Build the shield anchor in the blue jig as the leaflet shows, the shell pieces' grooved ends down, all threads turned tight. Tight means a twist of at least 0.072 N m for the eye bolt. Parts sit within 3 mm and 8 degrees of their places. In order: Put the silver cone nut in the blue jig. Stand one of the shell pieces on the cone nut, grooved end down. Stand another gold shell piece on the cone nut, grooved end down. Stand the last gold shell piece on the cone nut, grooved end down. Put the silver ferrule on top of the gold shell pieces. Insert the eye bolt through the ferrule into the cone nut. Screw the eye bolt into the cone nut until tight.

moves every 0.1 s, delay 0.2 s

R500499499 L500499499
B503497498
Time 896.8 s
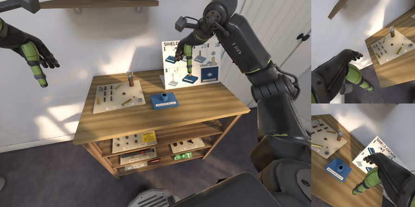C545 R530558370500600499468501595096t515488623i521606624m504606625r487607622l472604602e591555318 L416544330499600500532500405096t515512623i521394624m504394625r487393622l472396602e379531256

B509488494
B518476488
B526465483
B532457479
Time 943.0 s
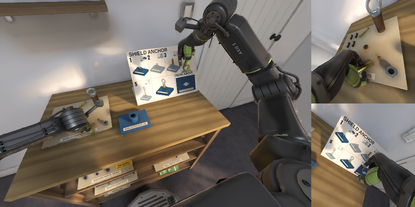C545 R530559370500600499468501595009t515530624i515563625m506544575r490540566l479539560e592555318 L414623328502600505581502441014t517474606i517432607m506456574r490460566l479461559e378564258

R481496487497494508500 L500501499
R469499479496491513500
R459503473496488517500 Li500505500
R455506470496487519500e496522500
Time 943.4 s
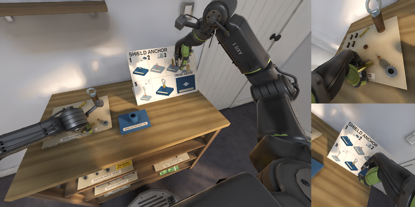C545 R524558366492600496462501593009t515530624i515563625m506544575r490540566l479539560e591556319 L414623328502600505581501441010t517472606i518436607m506456574r490460566l479461559e378564258

R454509470496487520500e495527499 Lt500501500i499500500
R454511470496487521500 Lt500500499i500501499m500500499r500500499
R455512470498487522500 Lt500499499i500502499m500500497r500500497l500500498
R455514469499488522500 Lt501496499i501504499l500500497
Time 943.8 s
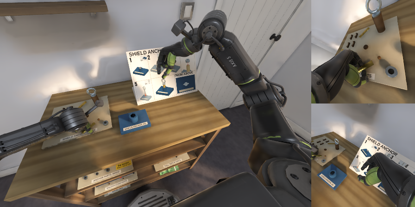C545 R503561353466593487446492584009t515530624i515563625m506544575r490540566l479539560e589564319 L414623328502600505581501441008t517470606i518439607m506456574r490460566l479461559e378564258

R455515470500488522500 Lm500500497r500500497
R455516471501489522500 Lt501496499i501504499m500500497r500500497l501500497
R456517472501490522500 L500500499t500495499i500505499m500500497r500500497
R458517473501491521500 Lm500500497r500500497l501499498
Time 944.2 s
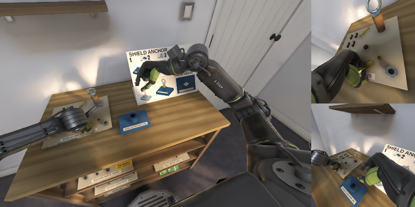C545 R482567340441577477437473573009t515530624i515563625m506544575r490540566l479539560e587579316 L414623328502600505581502441005t518468605i519440607m506456571r490460563l479461557e378564258

R462516476502493519500 Li501506498m500500497r500500497l500499498
R469513481502495516500 Lm500500497l500500498
R477510486502496513500e483527486 Lm500500497r500499497l500500498
R485507491502498509500
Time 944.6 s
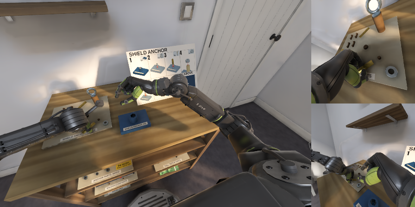C545 R462574329423556470440451564009t515530624i515563625m506544575r490540566l479539560e576599309 L414623328502600505581502441004t518467606i518440607m506456567r490460559l479460554e379564259

R491504495501499505500 Lm500499498l500499499
R496502498
R498501499 L500500499m500499498r500499499l500499499
L500495499
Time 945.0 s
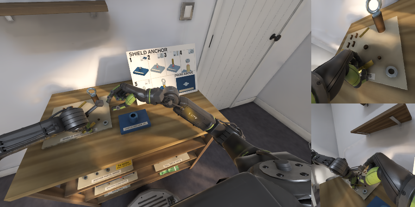C545 R458576326419549469443445561009t515530624i515563625m506544575r490540566l479539560e573605306 L414623328502600505581502441004t518467606i519440607m506456564r490459557l479460552e379564259

L500489499500501499500e499492500
L503481499497504496500r499498499l500499499
R501498498 L507476498493508493500
L513470498489513487500
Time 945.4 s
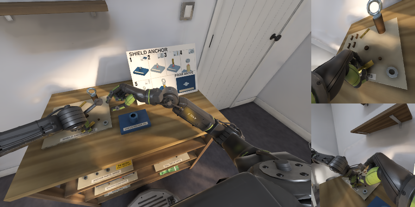C545 R457577326419549469443445561009t515530624i515563625m506544575r490540566l479539560e573605306 L415620328503600504580500440004t518467606i519440608m506455563r490458556l478459551e378563258

L519465498486518481500
L523464498486520477500
L525465497487520476500
L527466496488519475500
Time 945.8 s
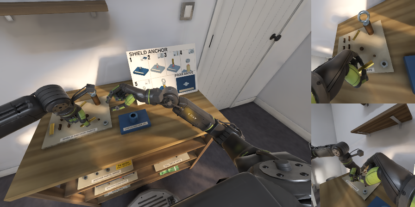C545 R457576326419549469443445561009t515530624i515563625m506544575r490540566l479539560e573605306 L423605326528594481558467426004t518467606i519440608m506455563r490457556l478458551e377556257

L528468495490518473500
L529472495491516472500e506504509
L528475494492514474500e507507510
L526481494494511477500e506509508
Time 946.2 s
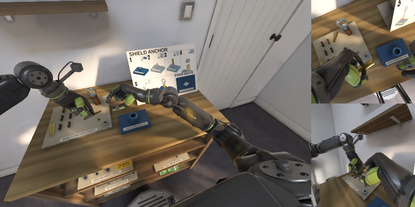C545 R457577326419549469443445561009t515530624i515563625m506544575r490540566l479539560e573605306 L434592324550576459524442422004t518467606i519440608m506455563r490457556l478458551e378555259

L521487494496508481500
L515492495498505487500
L509497496498503493500
L504499498499501497500
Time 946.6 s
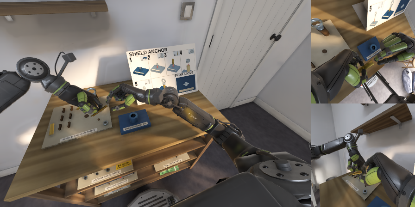C545 R457577326419549469443445561009t515530624i515563625m506544575r490540566l479539560e573605306 L445584322563554445492433426004t518467606i519440608m506455563r490457556l478458551e380559262

L502500498
L501500498500500499500
hold
hold
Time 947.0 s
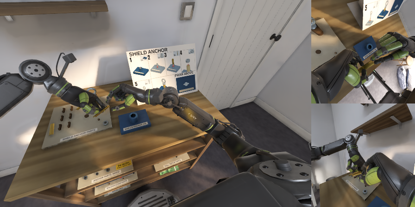C545 R457577326419549469443445561009t515530624i515563625m506544575r490540566l479539560e573605306 L447584321565550443487433427004t518467606i519440608m506455563r490457556l478458551e381561263

R497500499496500502500
R493500499493500503500
R492501498
R494502498499501501500
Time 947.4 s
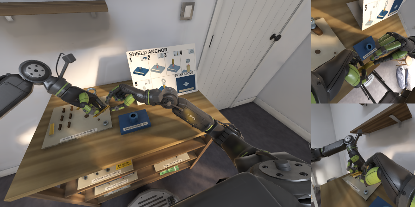C545 R456577326418546466444447564009t515530624i515563625m506544575r490540566l479539560e571606305 L447584321565550443487433427004t518467606i519440608m506455563r490457556l478458551e381561263

R497501498
hold
hold
Rt500506500i500496500
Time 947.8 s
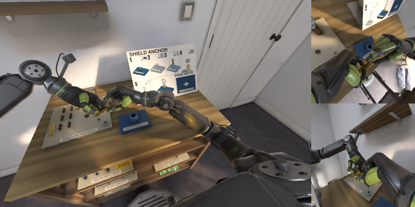C545 R454577325417545467445447565009t515530624i515563625m506544575r490540566l479539560e569607304 L447584321565550443487433427004t518467606i519440608m506455563r490457556l478458551e381561263

R500499499
Ri500496500
Rt500505500i500496500
R501499499t500505500i500496500
Rt500505500i501495500
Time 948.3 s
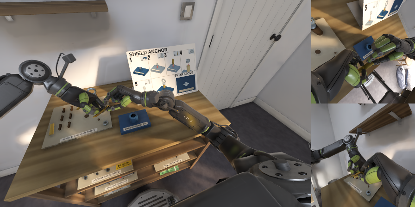C545 R454578325417545467445447565001t515535625i516559625m506544574r490540566l479539560e569607304 L447584321565550443487433427004t518467606i519440608m506455563r490457556l478458551e381561263

Rt500500499i501495500
Ri501495500
Rt500505499i500498499r500500499
Rt500509498i500497498m500500497r500500498l500500498
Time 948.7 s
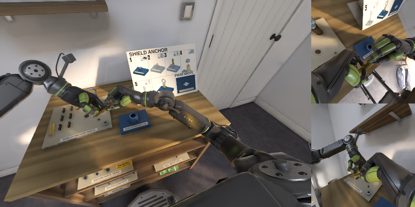C545 R454578325417545467445447565000t515537625i516555626m506544574r490540566l479539560e569607304 L446584321565550443487433427004t518467606i519440608m506455563r490457556l478458551e381561263

Rr500500497
Rt501507498m500500497r500500497l501500497
Rt501505499i501496499m500500497r500500497
Rm500500497r500501498l501501498 L501499499
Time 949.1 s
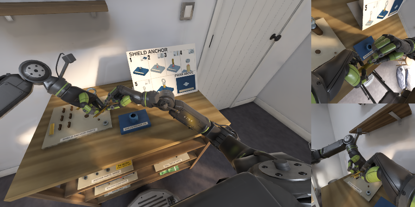C545 R454578325417545467445447565000t515540624i516555625m506544572r490540564l478539558e569607304 L446584321565550443487433427004t518467606i519440608m506455563r490457556l478458551e381561263

hold
Lt499497499i500505498
L501498499t500499499i500502499
Lt500501500i500499500
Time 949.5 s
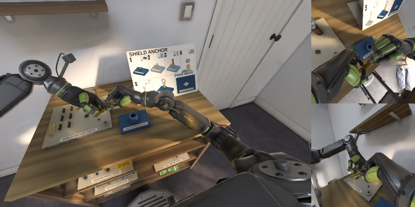C545 R454578325417545467445447565000t515540625i517555626m506544569r490541562l479540556e569607304 L446584321565550443487433427004t518467606i519440608m506455563r490457556l478458551e381561263

Rm500500499r500501499l500500499 Lt500504500i500497500
Lt500506501i500494500
L500499498t499509501i499488500m500501505r500502504l501502504
L499498499t499507501m500501506l500501503
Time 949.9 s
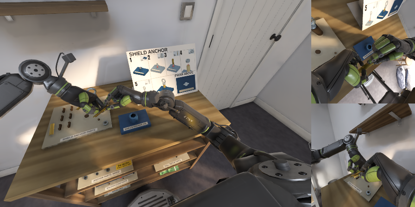C545 R454578325417545467445447565000t515540625i517555626m506544569r490541562l479540556e569607304 L447584321565550443487433427006t518468606i518439608m506455563r490457556l478458551e381561263

L494494504t499505500i499494500m500500506r500502507l501502506
L487490510500499502500i499499500m500500506r500500504
L478492510499495509500m500500506r500500503l500501502
R501499500500500499500 L470498507498491517500r500500502l500500502
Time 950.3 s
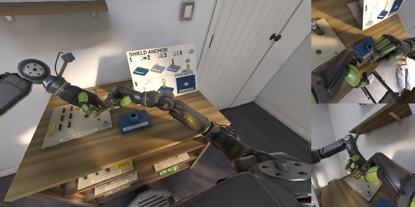C545 R454578325417545467445447565000t515540625i517555626m506544568r490541561l479540555e569607304 L445583322565550443487433427020t517477607i517428608m506456568r490459560l478460554e381560263

R504498502499501493500 L463504503498486524500r500500502
R507497506499504487500 L459509500499481528500r500500502
R510497513500508479500 L457512497500478529500r500500502l501500502
R512500518499511472500 L458514495500476528500
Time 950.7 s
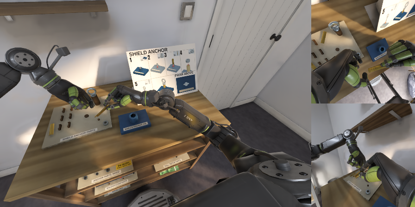C545 R455578326420550467443452566000t515540625i517555626m506544568r490541561l479540555e569604307 L430583326558566452519432430021t517478607i517428608m506456574r490459564l478461558e379552261

R512502520500513470500 L459516494501475526500r500501501e493490487
R511504519501514470500 L459517493503474524500e493493487
R511506518503516471500 L460518493505473523500
R511508517505517471500 L461519493506471522500
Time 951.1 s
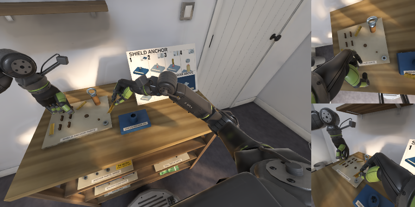C545 R460579334438575477440473575000t515540625i517555626m506544568r490541561l479540555e567594317 L413590325543585469563447443021t517478607i517428608m506456574r490459566l479461559e377548256

R512512513506517473500 L461522492507470520500
R511513509506516475500 L462523492509470517500
R509512503506513479500e480477509 L464524492511470515500
R507511498506511484500e487475508 L467525493512471514500
